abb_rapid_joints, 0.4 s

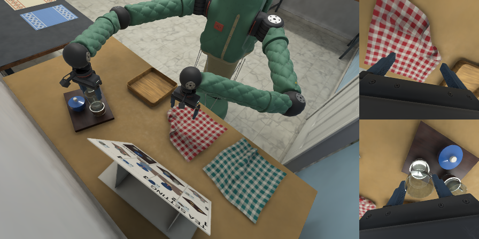R joints 86 32 -71 64 79 -102 19, 1000 -294 956, 0 0 -100, 18 -98 0, 62. L joints 81 32 -73 97 -96 103 -118, 813 87 932, 0 0 -100, 0 -100 0, 110. Torso joints 548. Base. Camera 1325 276 1618, -54 -21 -81, -51 85 12
T_ROB_R: MoveAbsJ [85.6,32.5,-71.5,64.0,79.1,-102.4,19.4], vmax, fine, tool0;
T_ROB_R: g_MoveTo 62.5;
T_ROB_L: MoveAbsJ [81.5,32.3,-72.6,96.6,-96.4,103.2,-117.7], vmax, fine, tool0;
T_ROB_L: g_MoveTo 110.0;
Set_torso [547.5];
Set_base [0.0,0.0,0.0];

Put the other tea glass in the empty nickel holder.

T_ROB_R: MoveAbsJ [83.3,32.7,-71.5,64.2,78.0,-100.4,19.2], vmax, fine, tool0;
T_ROB_R: g_MoveTo 54.5;
